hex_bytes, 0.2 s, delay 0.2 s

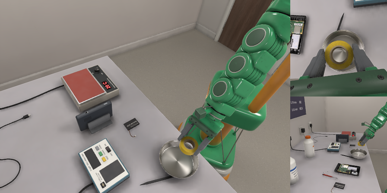R 201 568 304, -42 82 -39, -68 1 74, 61. Camera 707, 6 74 67, 100 -8 0

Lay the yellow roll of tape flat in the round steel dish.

7D081687E8008008006B4
